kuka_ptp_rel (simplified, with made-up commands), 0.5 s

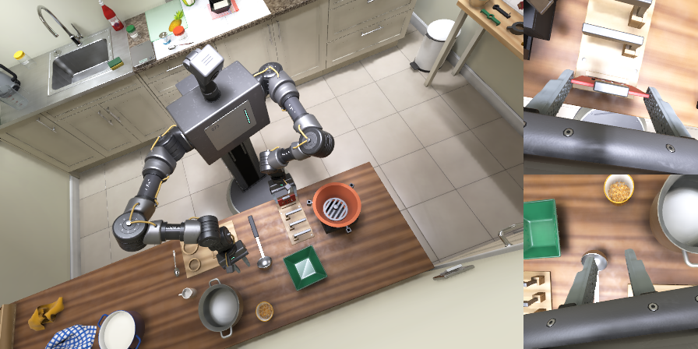R joints 113 39 -123 113 -60 -15 -16, 578 -299 238, 42 -4 -91, -7 -100 1, 36. L joints 94 -6 -125 125 -68 -39 24, 406 34 103, 41 -12 -90, -27 -96 0, 89. Torso joints 797. Base. Camera 833 -136 1348, -43 11 -89, 56 81 -18

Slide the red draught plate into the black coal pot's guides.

R: PTP_REL {A1 -0.04, A2 -0.05, A3 0.00, A4 -0.18, A5 0.04, A6 0.08, A7 -0.10}
L: PTP_REL {A1 6.65, A2 0.63, A3 4.78, A4 4.89, A5 -2.09, A6 5.95, A7 3.82}
L: GRIP(79.3)
